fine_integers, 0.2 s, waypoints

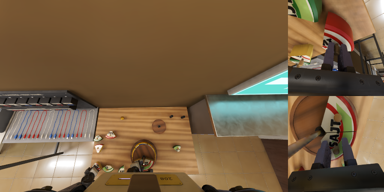R -3 25 1045, 9 -30 -95, -95 -30 0, 27. L -54 412 926, 24 20 -95, -65 76 0, 12. Base. Head 0 69. Camera 216 0 1878, 36 0 -93, 0 -100 0
-339,2519,104533,23628,-17328,3797,2678,-5359,41176,92573,-9897,26659,1505,1181,0,0,0,-12,12001

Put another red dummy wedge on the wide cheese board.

-740,2719,105833,23635,-17333,3806,2678,-5459,41176,94173,-9880,26668,1517,34,-2,-5,1,-34,12002
